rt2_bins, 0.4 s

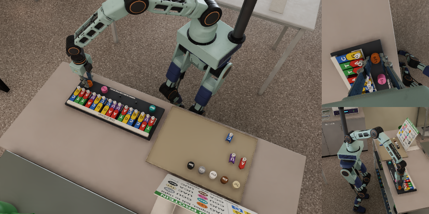R 561 -301 51, 0 -1 -100, -93 -36 1, 31. Base. Camera 857 513 1188, -36 -33 -87, -71 71 2

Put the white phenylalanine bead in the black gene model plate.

0 128 128 128 129 129 128 174 128 128 128
